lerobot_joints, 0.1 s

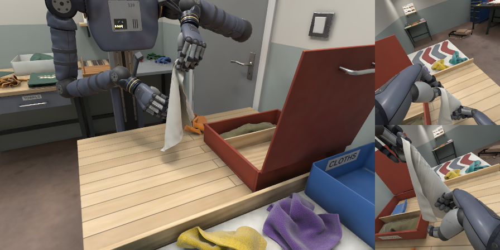R joints -3 10 -39 119 -2 -44 80, 436 73 984, 21 84 -50, 97 -24 0, 48, tips 15 15 124, 21 78 126, 4 78 126, -12 79 122, -27 81 109. L joints 64 46 -62 128 45 -78 82, 501 79 1138, 8 -38 -92, -100 -1 -9, 0, tips 14 -44 125, 21 -52 126, 4 -51 125, -12 -47 122, -27 -49 110. Torso joints 809. Base. Camera 1165 -195 1304, -81 37 -46, 41 91 1
{"right_j1.pos": -2.7, "right_j2.pos": 10.4, "right_j3.pos": -39.1, "right_j4.pos": 118.7, "right_j5.pos": -2.4, "right_j6.pos": -43.9, "right_j7.pos": 80.2, "right_grip.pos": 50, "right_thumb_x.pos": 14.7, "right_thumb_y.pos": 14.9, "right_thumb_z.pos": 124.2, "right_index_x.pos": 21.2, "right_index_y.pos": 78.4, "right_index_z.pos": 125.7, "right_middle_x.pos": 4.1, "right_middle_y.pos": 77.8, "right_middle_z.pos": 125.6, "right_ring_x.pos": -12.1, "right_ring_y.pos": 78.7, "right_ring_z.pos": 121.8, "right_little_x.pos": -27.4, "right_little_y.pos": 81.0, "right_little_z.pos": 109.2, "left_j1.pos": 64.0, "left_j2.pos": 45.6, "left_j3.pos": -61.7, "left_j4.pos": 128.1, "left_j5.pos": 44.6, "left_j6.pos": -78.0, "left_j7.pos": 81.8, "left_grip.pos": 0, "left_thumb_x.pos": 14.2, "left_thumb_y.pos": -43.9, "left_thumb_z.pos": 124.7, "left_index_x.pos": 21.3, "left_index_y.pos": -52.5, "left_index_z.pos": 126.3, "left_middle_x.pos": 4.1, "left_middle_y.pos": -51.1, "left_middle_z.pos": 125.4, "left_ring_x.pos": -12.5, "left_ring_y.pos": -47.4, "left_ring_z.pos": 122.0, "left_little_x.pos": -27.5, "left_little_y.pos": -49.4, "left_little_z.pos": 109.6, "t1.pos": 808.7, "forward.pos": 0.0, "left.pos": 0.0, "turn_left.pos": 0.0}

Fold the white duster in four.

{"right_j1.pos": -0.4, "right_j2.pos": 10.0, "right_j3.pos": -42.4, "right_j4.pos": 114.9, "right_j5.pos": -6.0, "right_j6.pos": -42.3, "right_j7.pos": 85.0, "right_grip.pos": 50, "right_thumb_x.pos": 14.8, "right_thumb_y.pos": 15.0, "right_thumb_z.pos": 124.3, "right_index_x.pos": 22.0, "right_index_y.pos": 78.4, "right_index_z.pos": 126.3, "right_middle_x.pos": 3.7, "right_middle_y.pos": 78.2, "right_middle_z.pos": 126.0, "right_ring_x.pos": -12.6, "right_ring_y.pos": 79.4, "right_ring_z.pos": 122.1, "right_little_x.pos": -27.9, "right_little_y.pos": 80.5, "right_little_z.pos": 108.8, "left_j1.pos": 64.0, "left_j2.pos": 45.6, "left_j3.pos": -61.8, "left_j4.pos": 128.1, "left_j5.pos": 44.6, "left_j6.pos": -78.0, "left_j7.pos": 81.8, "left_grip.pos": 0, "left_thumb_x.pos": 19.6, "left_thumb_y.pos": -80.6, "left_thumb_z.pos": 104.8, "left_index_x.pos": 18.9, "left_index_y.pos": -29.2, "left_index_z.pos": 115.8, "left_middle_x.pos": 4.9, "left_middle_y.pos": -40.2, "left_middle_z.pos": 119.5, "left_ring_x.pos": -12.4, "left_ring_y.pos": -48.0, "left_ring_z.pos": 121.9, "left_little_x.pos": -27.6, "left_little_y.pos": -49.4, "left_little_z.pos": 109.6, "t1.pos": 809.0, "forward.pos": 0.0, "left.pos": 0.0, "turn_left.pos": 0.0}
